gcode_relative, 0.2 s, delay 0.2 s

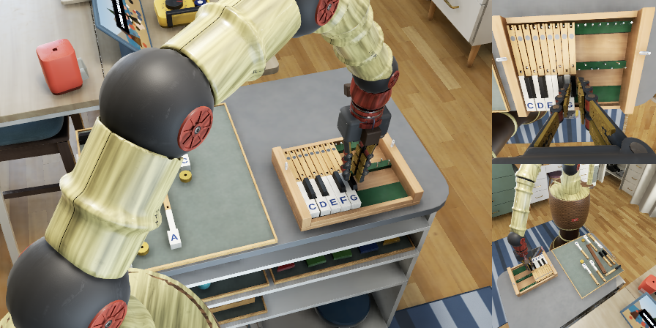R 558 -418 793, 0 1 -100, 29 -96 -1, 14. Base. Camera -278 -196 1754, 66 1 -75, 2 -100 1

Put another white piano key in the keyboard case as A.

G91 G1 X-5.6 Y45.1 Z10.0 A0.0 B0.0 C0.0 S20.2
